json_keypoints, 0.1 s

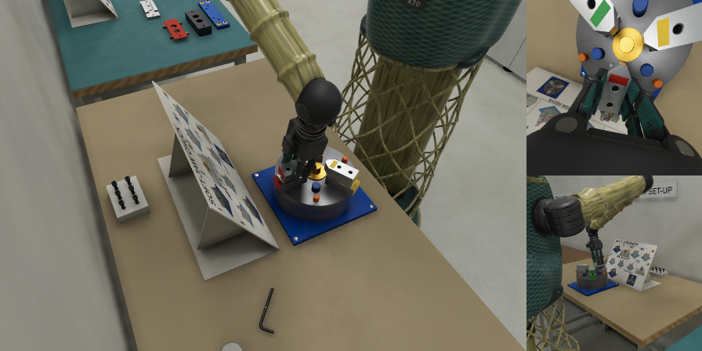R 651 -41 151, -10 -19 -98, 47 86 -22, 34. Base. Camera 1197 247 832, -53 -37 -76, -58 81 1
{"arm": {"points": [663.6, -18.3, 268.5, 638.4, -63.9, 157.1, 663.6, -17.9, 145.5]}, "base": [0.0, 0.0, 0.000]}

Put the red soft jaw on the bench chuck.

{"arm": {"points": [660.3, -22.4, 268.4, 643.9, -52.9, 153.1, 653.3, -35.8, 149.0]}}
